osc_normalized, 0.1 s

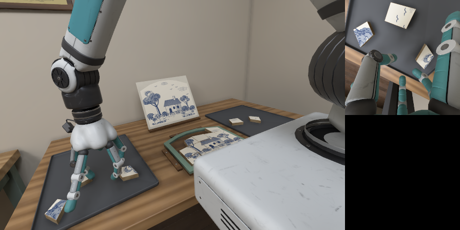R 396 349 71, 0 -1 -100, -28 -96 1, 51, tips 0 -34 146, 113 -36 129, 20 27 146, -20 27 146, -112 -37 130. Base. Camera -8 317 341, 86 -38 -34, -43 -90 -9

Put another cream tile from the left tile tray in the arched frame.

[-0.009, 0.141, -0.015, 0.002, -0.003, 0.006, 0.35, 0.000, 0.000, 0.000, 0.000, 0.000, 0.000, 0.000, 0.000, 0.000, 0.000, 0.000, 0.000, 0.000, 0.000, 0.000, 0.000, 0.000, 0.000]
